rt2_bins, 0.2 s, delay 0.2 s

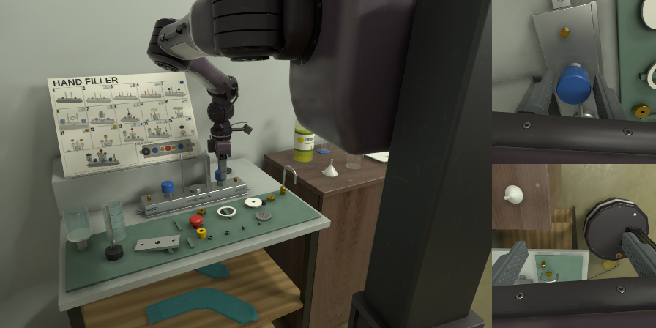R 420 -333 362, -1 0 -100, -96 -26 1, 110. L 570 149 84, 0 0 -100, -99 12 0, 45. Camera -404 382 531, 88 -28 -39, -31 -95 1

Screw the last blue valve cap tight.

0 128 128 128 128 128 128 0 129 129 128 128 128 211 150
